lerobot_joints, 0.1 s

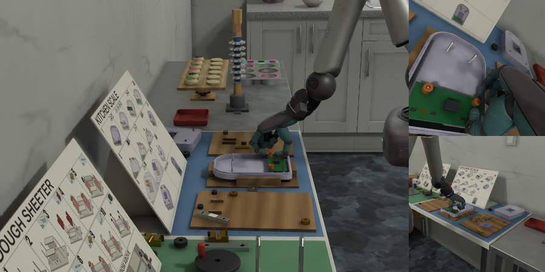R joints 4 29 24 135 -138 29 147, 440 103 33, 5 0 -100, 100 2 5, 12, tips 17 28 106, 17 66 107, 7 44 73, -10 40 64, -22 40 58. Torso joints 638. Base. Camera 60 1636 641, 33 -89 -33, -94 -34 -2
{"j1.pos": 3.8, "j2.pos": 28.8, "j3.pos": 24.0, "j4.pos": 134.8, "j5.pos": -137.6, "j6.pos": 29.1, "j7.pos": 146.9, "grip.pos": 13, "thumb_x.pos": 17.4, "thumb_y.pos": 27.8, "thumb_z.pos": 106.4, "index_x.pos": 17.4, "index_y.pos": 66.0, "index_z.pos": 107.5, "middle_x.pos": 6.6, "middle_y.pos": 43.8, "middle_z.pos": 73.0, "ring_x.pos": -9.5, "ring_y.pos": 39.8, "ring_z.pos": 64.4, "little_x.pos": -21.7, "little_y.pos": 40.2, "little_z.pos": 57.6, "t1.pos": 637.8, "forward.pos": 0.0, "left.pos": 0.0, "turn_left.pos": 0.0}

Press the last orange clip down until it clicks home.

{"j1.pos": 3.6, "j2.pos": 28.0, "j3.pos": 23.9, "j4.pos": 134.8, "j5.pos": -136.9, "j6.pos": 28.5, "j7.pos": 146.4, "grip.pos": 12, "thumb_x.pos": 17.4, "thumb_y.pos": 27.7, "thumb_z.pos": 106.4, "index_x.pos": 17.4, "index_y.pos": 65.9, "index_z.pos": 107.2, "middle_x.pos": 6.6, "middle_y.pos": 43.8, "middle_z.pos": 74.2, "ring_x.pos": -9.5, "ring_y.pos": 40.2, "ring_z.pos": 65.9, "little_x.pos": -20.7, "little_y.pos": 39.2, "little_z.pos": 59.6, "t1.pos": 637.8, "forward.pos": 0.0, "left.pos": 0.0, "turn_left.pos": 0.0}
